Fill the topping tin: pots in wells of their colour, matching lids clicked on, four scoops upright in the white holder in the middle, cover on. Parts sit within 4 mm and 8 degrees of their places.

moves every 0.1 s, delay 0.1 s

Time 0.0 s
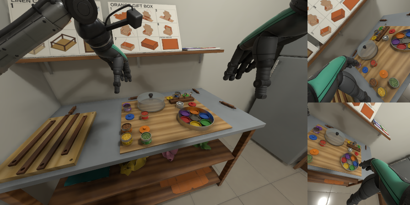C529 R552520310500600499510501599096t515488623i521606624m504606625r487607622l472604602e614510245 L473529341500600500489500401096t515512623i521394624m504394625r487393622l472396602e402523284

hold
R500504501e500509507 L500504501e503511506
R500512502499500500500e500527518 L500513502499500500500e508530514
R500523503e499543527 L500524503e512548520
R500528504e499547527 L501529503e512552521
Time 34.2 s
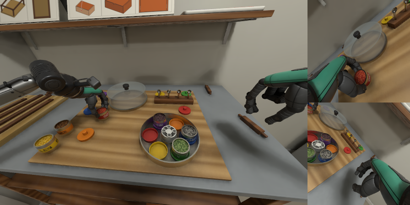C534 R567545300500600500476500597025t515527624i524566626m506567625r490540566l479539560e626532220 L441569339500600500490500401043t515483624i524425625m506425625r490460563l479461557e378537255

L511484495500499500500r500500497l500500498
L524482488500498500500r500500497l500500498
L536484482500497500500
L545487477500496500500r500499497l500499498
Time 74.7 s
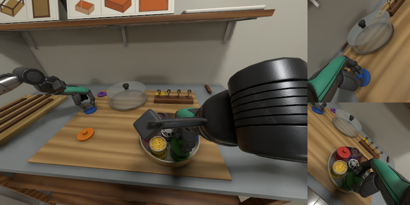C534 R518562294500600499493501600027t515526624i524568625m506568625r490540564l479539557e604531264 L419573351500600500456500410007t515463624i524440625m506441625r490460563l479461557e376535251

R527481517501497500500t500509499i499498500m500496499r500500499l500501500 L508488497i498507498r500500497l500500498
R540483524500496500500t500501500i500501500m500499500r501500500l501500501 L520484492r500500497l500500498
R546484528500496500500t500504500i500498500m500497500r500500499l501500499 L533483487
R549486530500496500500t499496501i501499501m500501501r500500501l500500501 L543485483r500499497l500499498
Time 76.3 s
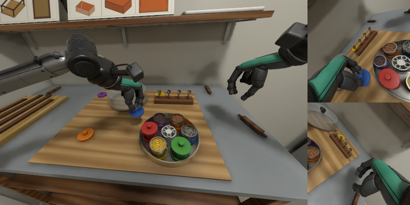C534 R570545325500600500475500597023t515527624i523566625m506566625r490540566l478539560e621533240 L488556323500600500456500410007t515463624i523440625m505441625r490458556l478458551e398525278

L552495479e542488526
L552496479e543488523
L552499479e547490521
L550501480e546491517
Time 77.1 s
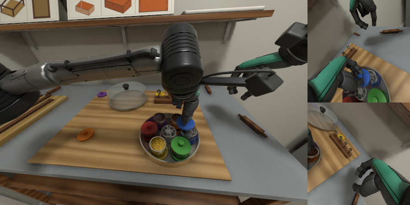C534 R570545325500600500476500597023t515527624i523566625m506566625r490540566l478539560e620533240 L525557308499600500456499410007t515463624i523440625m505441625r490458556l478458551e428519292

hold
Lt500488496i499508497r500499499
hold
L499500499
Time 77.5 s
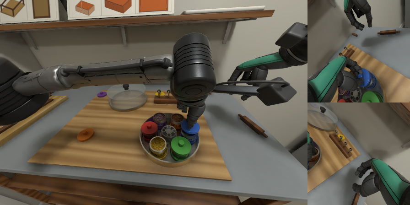C534 R570545325500600500476500597023t515527624i523566625m506566625r490540566l478539560e621533239 L527559307500600500456500410007t515463624i524440625m505441625r490457556l478458551e430519292

L499505498501499499500
L498509497502499498500
L498509498502500498500
L499508499
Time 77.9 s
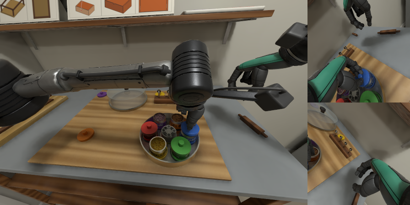C534 R570545325500600500476500597023t515527624i523566625m506566625r490540566l478539560e621533240 L527561306501600501456501410007t514463624i524441625m505441625r490457556l478458551e430520293

L499508499
L500508499
L500508500
L500511500500500500500
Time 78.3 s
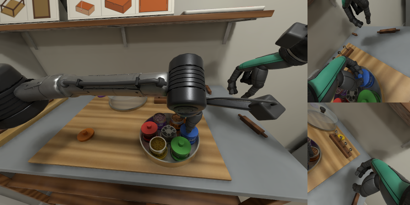C534 R570545325500600500476500597023t515527624i523566625m506566625r490540566l478539560e621533240 L527564306503600502456503410007t514463624i524441625m505441625r490457556l478458551e429522293

L500513500
L500515500t502487495i499506498
hold
hold
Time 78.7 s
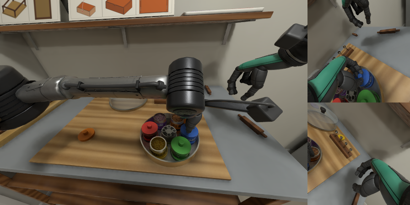C534 R570545325500600500476500597023t515527624i523566625m506566625r490540566l478539560e621533240 L527564307503600503456504410007t514462623i524440625m505441625r490457556l478458551e429523294

L500509500
L500503500
L500497500
L500492500
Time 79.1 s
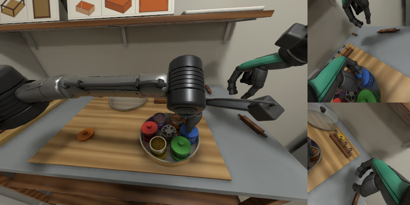C534 R570545325500600500476500597023t515527624i523566625m506566625r490540566l478539560e621533240 L527564306503600502456503410007t514462623i524440625m505441625r490457556l478458551e429523293

L500491499
hold
hold
hold
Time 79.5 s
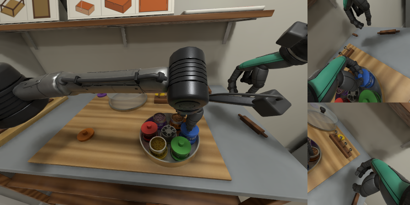C534 R570545325500600500476500597023t515527624i523566625m506566625r490540566l478539560e621533240 L527561306502600502456503410006t515462623i524440625m505441625r490457556l478458551e429522293

hold
hold
L500503500t501493498i499503499m500503499e499497499
L500507500t500499500i500501500m500501500e499500500
Lt500501500i500499500m500499500
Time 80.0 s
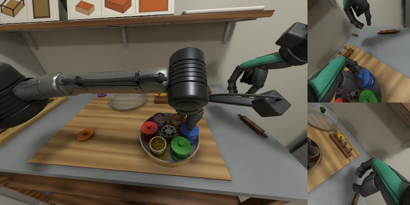C534 R570545325500600500476500597023t515527624i523566625m506566625r490540566l478539560e621533240 L527563306502600502456503410007t515463624i524440625m505441625r490457556l478458551e429521293

Lt500501500i500498500m500498500
L500498500t500502500i500497500m500497500
L500497500t500502500i500497500m500497500
L498491500t500508500i500494500m500493500r500502504l500501503
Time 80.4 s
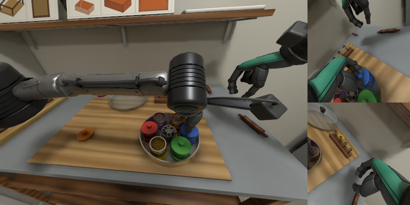C534 R570545325500600500476500597023t515527624i523566625m506566625r490540566l478539560e621533239 L527563306502600502456503410011t514465624i524438625m505439625r490457556l478458551e429521292

L496487503t501504500i500499500m501498500
L487486510t501506500i499498500m501497500r500502507l501502506
L476487518l500501503
L464488526r500500504l500500503
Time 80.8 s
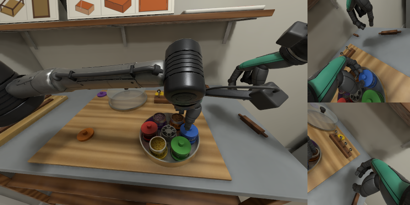C534 R570545325500600500476500597023t515527624i523566625m506566625r490540566l478539560e621533240 L523558309502600502456503410022t515471624i524434625m506434625r490459561l478460556e423520291

L458490530r500500502l500500502e464503487
L455491533r500500502e463502484
L454493534r500500502
L454494534500500501500l501500501
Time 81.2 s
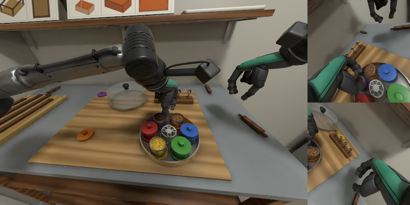C534 R570545325500600500476500597023t515527624i523566625m506566625r490540566l478539560e621533239 L506554322502600502456503410024t515473624i523433625m506433625r490460565l478460558e408522285

L454495533
L455495534
L455496534l500501501e479504485
L454497534
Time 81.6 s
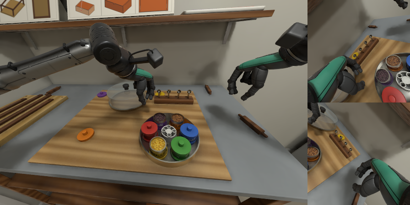C534 R570545325500600500476500597023t515527624i523566625m506566625r490540566l478539560e621533239 L488552336502600502456502410024t515473624i523433625m506433625r490459566l479460559e398525279

L454497534
L454498534
L454500533
L454500533500499501500
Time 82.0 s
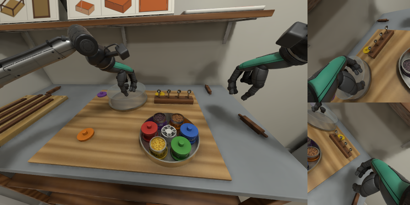C534 R570545325500600500476500597023t515527624i523566625m506566625r490540566l478539560e621533239 L469551351501600501456502410024t515473624i523433625m506433625r490459566l478461560e393528275

L455501533e498500498
L455502534e501499501
L454502534e503500503
L455505533
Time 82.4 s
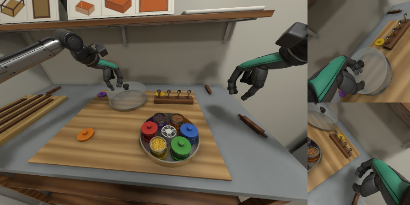C534 R570545325500600500476500597023t515527624i523566625m506566625r490540566l478539560e621533240 L450552365501600500456501410024t515473624i523433625m506433625r490459566l478461560e394528276

L455506533
L455508533500500501500
L456512533
L460517531
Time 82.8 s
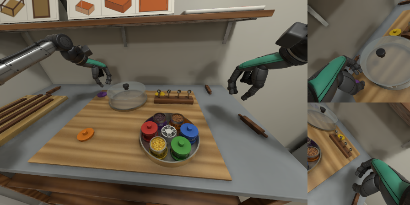C534 R570545325500600500476500597023t515527624i523566625m506566625r490540566l478539560e621533240 L431555379501600500456500410024t515473624i523433625m506433625r490459566l478461560e400529281

L465522527
L476523518
L487521510
L495512504
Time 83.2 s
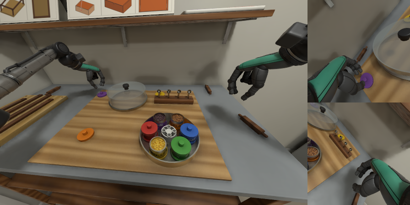C534 R570545325500600500476500597023t515527624i523566625m506566625r490540566l478539560e621533239 L419562388501600500456500410024t515473624i523433625m506433625r490459566l478461560e408530286

hold
hold
hold
L501507501t500499500i500502500m500503500
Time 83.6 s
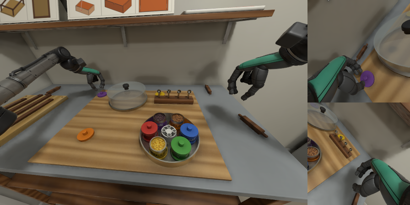C534 R570545325500600500476500597023t515527624i523566625m506566625r490540566l478539560e621533240 L418565390500600500456500410024t515473624i523433625m506433625r490459566l478461560e409531287

L502514501t500497500i500504500m500505500
L503517501i500504500m500505500
L502514501t500497501i500505500m500505500
L501511500t500497501i500505500m500505500
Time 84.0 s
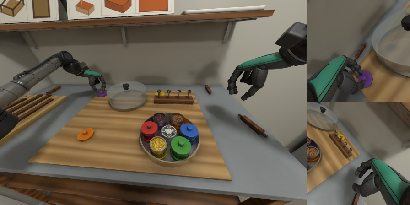C534 R570545325500600500476500597023t515527624i523566625m506566625r490540566l478539560e621533239 L419570390500600500456500410019t515471624i523437625m506437625r490459566l478461560e408533286

L500507500t500497500i500505500m500505500
L500504500t500495500i500505500m500505500
Lt500494500i500505500m500505500
Li500500499m500500499
